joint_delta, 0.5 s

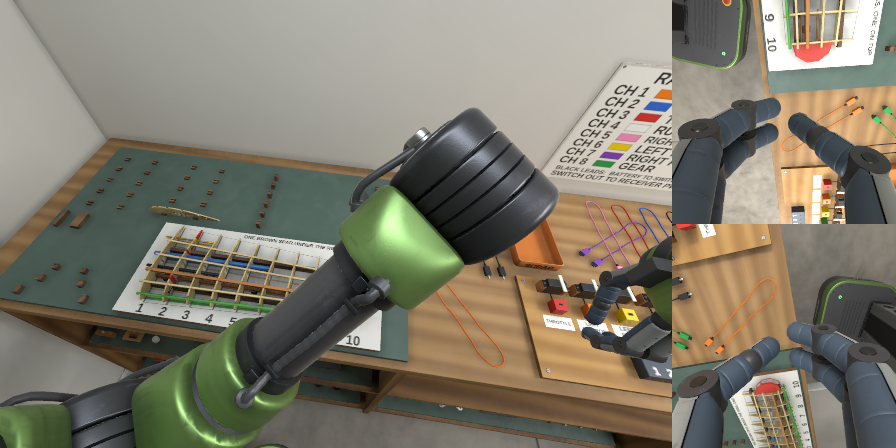R joints 9 8 121 13 -92 165, 526 -269 288, 0 1 -100, -98 -20 0, 6, tips 0 -12 145, 12 11 146, -12 11 146. L joints -36 14 114 -27 -96 -147, 492 -21 292, 0 1 -100, 99 14 0, 6, tips 0 12 145, 12 -11 146, -12 -11 146. Torso joints 808. Base. Camera 260 -11 650, 57 23 -79, 42 -91 4

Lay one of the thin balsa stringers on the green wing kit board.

R497500502497499502501t500500500i500500500m500500500 L501499503500498498501t500500500i500500500m500500500 B501582510
